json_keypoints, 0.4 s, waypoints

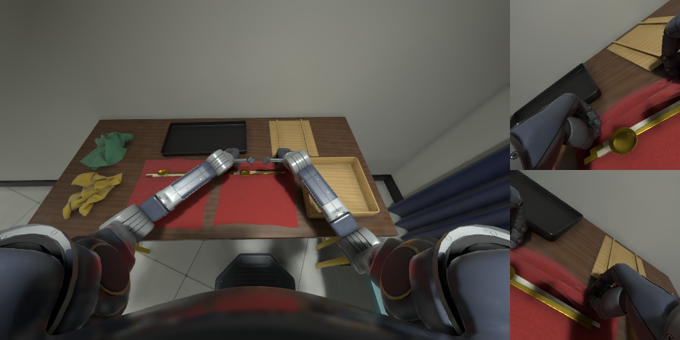R 554 -108 14, 5 10 -99, 100 0 5, 0, tips 15 44 122, 21 57 125, 5 55 124, -12 52 121, -28 55 109. L 552 84 14, 5 -10 -99, -100 0 -5, 0, tips 16 -46 121, 21 -55 125, 4 -56 124, -12 -53 122, -27 -55 109. Base. Head 0 57. Camera 102 0 675, 54 0 -84, 0 -100 0
{"right": {"points": [547.8, -119.4, 133.3, 544.2, -107.6, 13.6, 564.1, -107.6, 14.6], "thumb": [15.2, 44.2, 122.0], "index": [20.7, 56.6, 124.9], "middle": [4.6, 55.1, 123.9], "ring": [-12.4, 52.4, 121.4], "little": [-28.0, 55.1, 109.3]}, "left": {"points": [546.0, 95.4, 133.2, 542.3, 83.7, 13.4, 562.2, 83.6, 14.5], "thumb": [15.7, -46.2, 121.1], "index": [20.5, -55.1, 124.6], "middle": [4.5, -55.7, 124.1], "ring": [-12.1, -52.8, 121.6], "little": [-27.3, -54.7, 109.5]}, "base": [0.0, 0.0, 0.000], "head": [0.002, 0.999]}

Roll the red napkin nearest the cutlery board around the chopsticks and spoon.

{"right": {"points": [545.4, -119.3, 146.3, 541.3, -107.3, 26.6, 561.3, -107.3, 27.6], "thumb": [16.8, 53.7, 117.9], "index": [20.6, 48.5, 121.8], "middle": [4.6, 52.7, 123.3], "ring": [-12.4, 52.1, 121.4], "little": [-27.0, 53.6, 109.3]}, "left": {"points": [544.2, 95.2, 145.0, 539.8, 83.5, 25.2, 559.8, 83.4, 26.1], "thumb": [16.8, -52.5, 118.6], "index": [20.5, -48.1, 121.7], "middle": [4.4, -51.7, 123.2], "ring": [-12.1, -51.8, 121.6], "little": [-27.2, -53.7, 109.5]}, "base": [-0.2, -0.2, 0.000]}
